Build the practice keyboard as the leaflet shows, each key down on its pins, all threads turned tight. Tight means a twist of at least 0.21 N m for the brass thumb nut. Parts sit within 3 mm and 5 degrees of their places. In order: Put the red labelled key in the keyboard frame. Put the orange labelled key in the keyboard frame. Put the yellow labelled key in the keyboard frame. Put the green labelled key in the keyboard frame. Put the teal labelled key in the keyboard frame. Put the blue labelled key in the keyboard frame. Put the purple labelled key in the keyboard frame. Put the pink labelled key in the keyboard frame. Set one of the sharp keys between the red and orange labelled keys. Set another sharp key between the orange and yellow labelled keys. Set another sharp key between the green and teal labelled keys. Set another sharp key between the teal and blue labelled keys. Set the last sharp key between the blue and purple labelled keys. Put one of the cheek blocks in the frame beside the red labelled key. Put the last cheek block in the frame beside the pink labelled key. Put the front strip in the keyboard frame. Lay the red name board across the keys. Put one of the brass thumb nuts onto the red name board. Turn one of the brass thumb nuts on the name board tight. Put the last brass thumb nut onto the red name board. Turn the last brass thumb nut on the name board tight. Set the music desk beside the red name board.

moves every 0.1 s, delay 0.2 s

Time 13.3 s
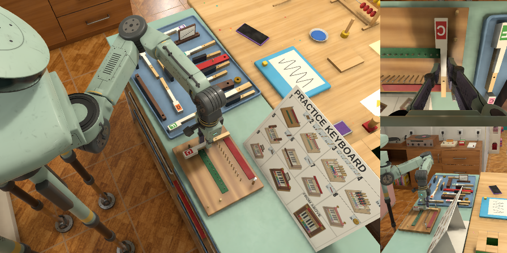C559 R516739378500600500454500589016e457680447

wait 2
R500495500
R500489500501500500510
R497485504501499500500
R493485511500497500500
R486489525499489500500
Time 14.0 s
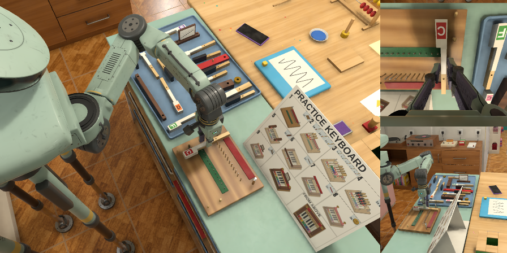C559 R516736379500600500454500589018e457679447

R479495537500479500500e454497513
R474498543500468500500e444494511
R473499545500459501500e442492507
R473500546500454501500
R473500546500454501500
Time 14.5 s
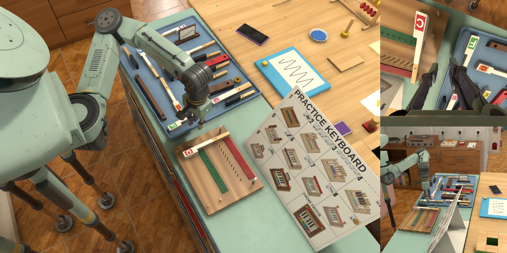C559 R505731396501600500424501565025e438677452

R472501547500453500500
R473501546500455500500e449493491
R473503546501458501500e453493489
R475505542501465501500e461496489
R480508535500477500500e470502491
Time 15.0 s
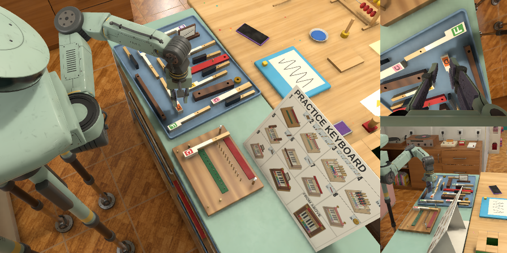C559 R491732421501600500401500483025e407674451

R485510527500489500500
R491511516
R496510506
R499506501
R500502500
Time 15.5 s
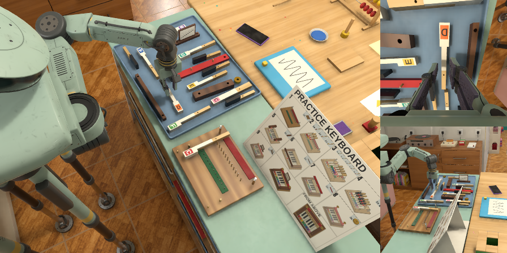C559 R482737436500600499411500455025e392676447

hold
hold
R500507500
R500513499
R500515499
R500511500
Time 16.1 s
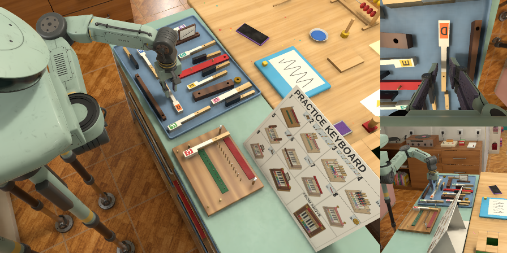C559 R482740436500600500411500455025e392677447

R500506500
hold
hold
R500500500500500500475
hold
hold
